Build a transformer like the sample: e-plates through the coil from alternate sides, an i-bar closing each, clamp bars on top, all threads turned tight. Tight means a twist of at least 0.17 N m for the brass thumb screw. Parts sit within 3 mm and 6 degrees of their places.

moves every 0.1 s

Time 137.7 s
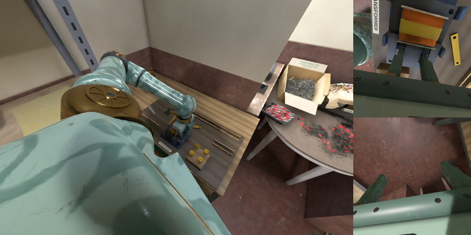C548 R592616233501600500449500586110e601563161 L506636344500600500562500578031e444548358 E560548

L495499504
L495499504
L495499503
L495499503
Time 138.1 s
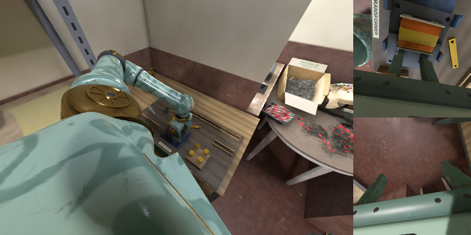C548 R592616233501600500449500586110e601563161 L504636346500600500562500578031e442547357 E560548

L496499503
L497499502
hold
hold
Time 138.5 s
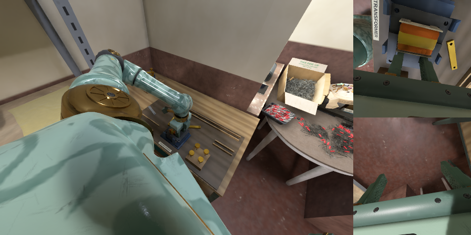C548 R592616233501600500449500586110e601563161 L503636347500600500562500578031e441546357 E560548

L500500499500500500510
L500500499500500500506
hold
hold
hold
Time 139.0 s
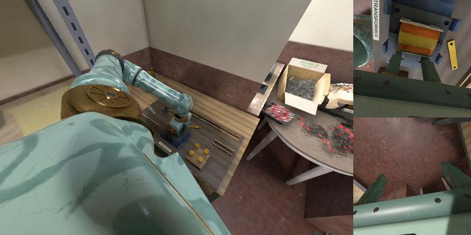C548 R592616233501600500449500586110e601563161 L503636347500600500562500578037e441547357 E560548

L500495500
L500491500
L503492497
L507496494
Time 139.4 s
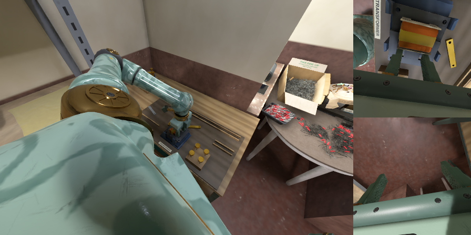C548 R593616233501600500449500586110e601563161 L504633346500600500562500579037e441546357 E560548

L513498490
L518499486
L516499487
L511499490
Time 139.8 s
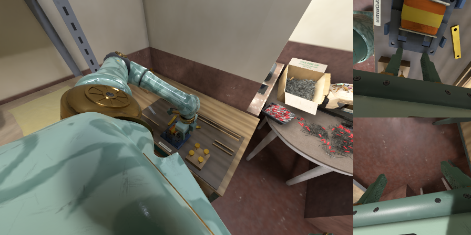C548 R592616233501600500449500586110e601563161 L509633342500600500562500578037e447549359 E560548

L506507494
L502517497
L500522499
L499521500
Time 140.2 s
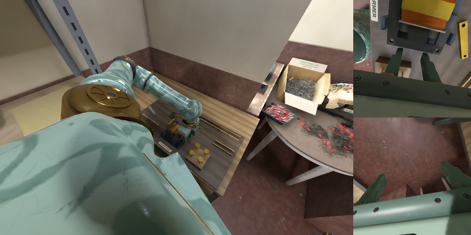C548 R592616233501600500449500586110e601563161 L512638340500600500562500578037e450553359 E560548

L498514501
L497505502
L494500504500500500500
L491499506
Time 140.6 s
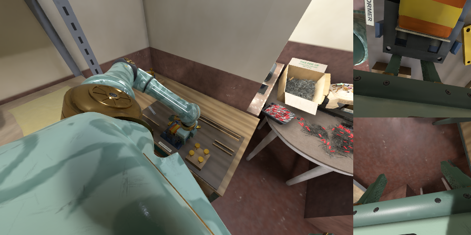C548 R592616233501600500449500586110e601563161 L510643341499600500562500578037e450554359 E560548

L490499507
L490499508
L492499506
L495500504
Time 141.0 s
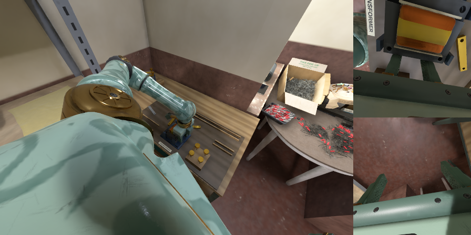C548 R592616233501600500449500586110e601563161 L507643344500600500562500579037e446552358 E560548

L497500502
hold
hold
L500494499
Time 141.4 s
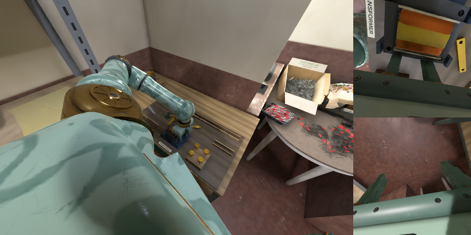C548 R592616233501600500449500586110e601563161 L506643345500600500562500579037e446551358 E560548

L501487499
L500477501500497500500
L495469506500494500540
L486466516500490500540
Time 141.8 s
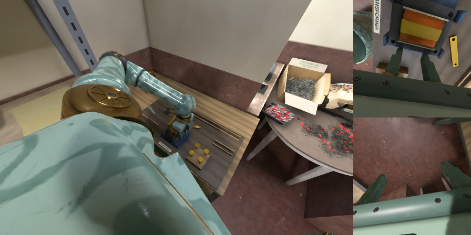C548 R592616233501600500449500586110e601563161 L506635345500600500559500580037e442547357 E560548

L475467527500484500540
L466474536499478500532
L460484543499474500500
L455492549500471500500
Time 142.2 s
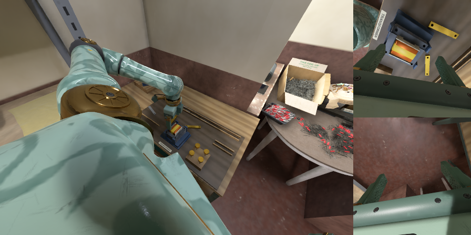C548 R593616233501600500449500586110e601563161 L492622360501600499530501595102e427536351 E560548

L452498551500469500500e475488483
L451505552501469499500
L452512551501469499500
L453521549501470500500
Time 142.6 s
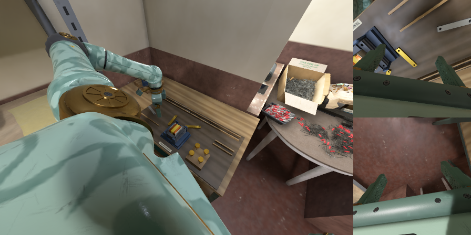C548 R593616233501600500449500586110e601563161 L470624383502600500483501598102e420532346 E560548

L456529546501473500500
L463533538501477500500
L471532530501482500500
L481524520501488500500
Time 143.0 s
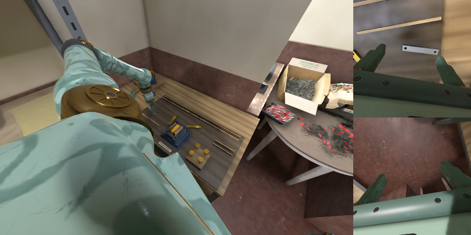C548 R592616233501600500449500586110e601563161 L454638400503600501449501586102e426537350 E560548

L489515511502493500500
L495508504
hold
L501500500500500501500
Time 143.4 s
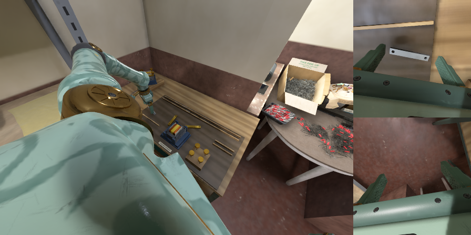C548 R592616233501600500449500586110e601563161 L451642404503600502443500582102e429540352 E560548

hold
hold
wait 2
L500500499
hold
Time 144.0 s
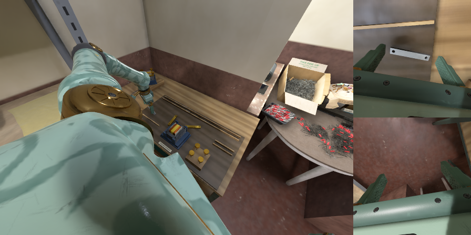C548 R592616233501600500449500586110e601563161 L451642403502600502443500582102e429540352 E560548

L500500499
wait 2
L500503500
L500507500
L501512500
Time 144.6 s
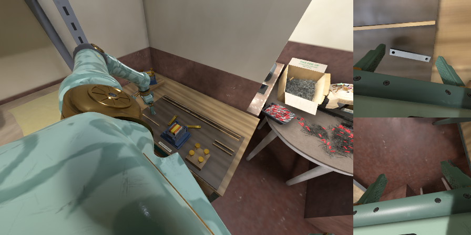C548 R592616233501600500449500586110e601563161 L451644403502600502443500582102e430541352 E560548

L501514500500499499500
L500513500
L499509500500500500500
hold
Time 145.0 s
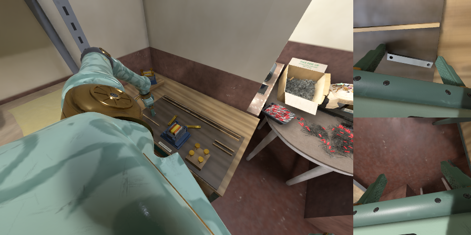C548 R592616233501600500449500586110e601563161 L452649403503600502442500582102e433544354 E560548

L500500500500500500460
L500499500500500500460
L500500500500500500460
L500500500500500500490
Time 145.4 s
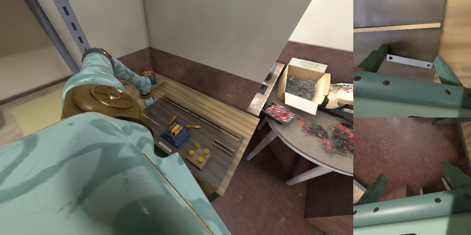C548 R592616233501600500449500586110e601563161 L452649404503600502442500582095e433544354 E560548

L500499499500501500490
L504493495500505500490
L509484489500510500500
L516475479500518500500
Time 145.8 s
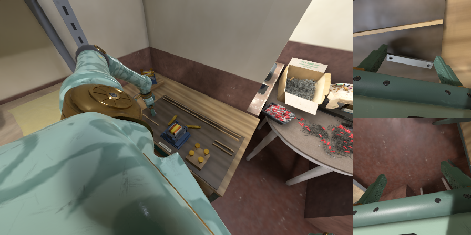C548 R592616233501600500449500586110e601563161 L454645400503600502452500588095e430541353 E560548

L523469470500527500500
L530473461499534500500
L535481455499540499500e486494491
L538490453499542499500
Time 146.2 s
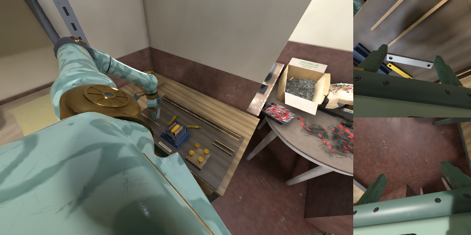C548 R593616233501600500449500586110e601563161 L468635383504600501505499600095e422535348 E560548

L537497453499542500500
L532500458499537500500
L527500465499531499500
L519500475500522500500
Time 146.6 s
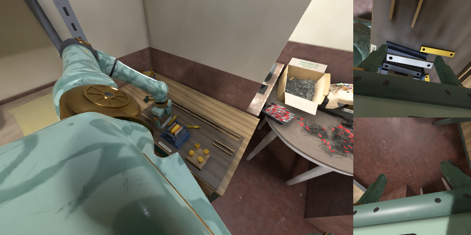C548 R592617233501600500449500586110e601563161 L481635366503600498555500583095e424536349 E560548

L511500485500513500500
L505499493
hold
hold
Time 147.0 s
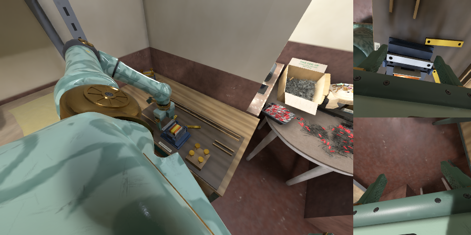C548 R593617233501600500449500586110e601563161 L483635363503600498561500579095e426537350 E560548

L499500500500501500500
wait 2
L500499500
hold
L501500499
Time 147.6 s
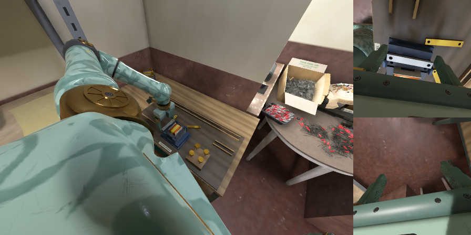C548 R593617233501600500449500586110e601563161 L483635363503600498562500579095e426537350 E560548

L502501498499499499500
L503501497
L504501496
L506500495
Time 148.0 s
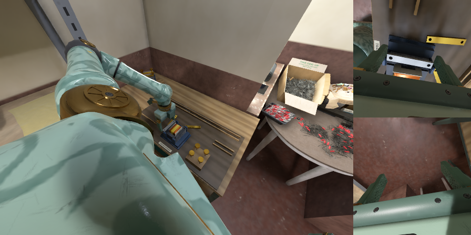C548 R593617233501600500449500586110e601563161 L485635362504600497561500579095e426537350 E560548

L506500496
L504501497
L502502498
hold
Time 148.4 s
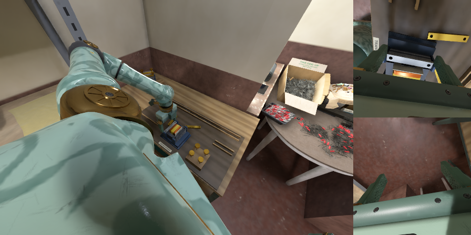C548 R593617233501600500449500586110e601563161 L486636361504600497561500579095e428538351 E560548

hold
L499500500500500500510
L499500500500500500508
hold
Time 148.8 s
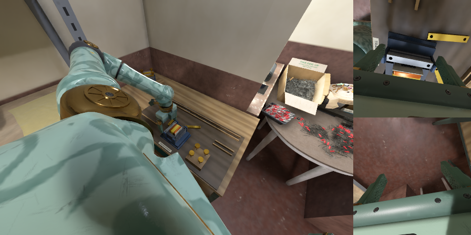C548 R593617233501600500449500586110e601563161 L486636361503600497561500579103e428538351 E560548

hold
L499503500
L498510501501500501500
L497514502502500502500
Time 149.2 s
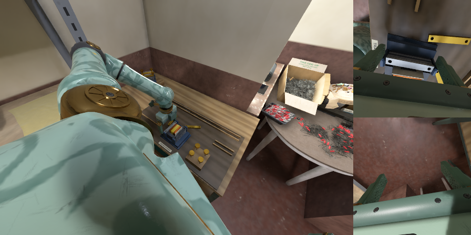C548 R593617233501600500449500586110e601563161 L486639361502600498561500579103e429539352 E560548

L496515502502500502500
L497511502501501502500
hold
hold
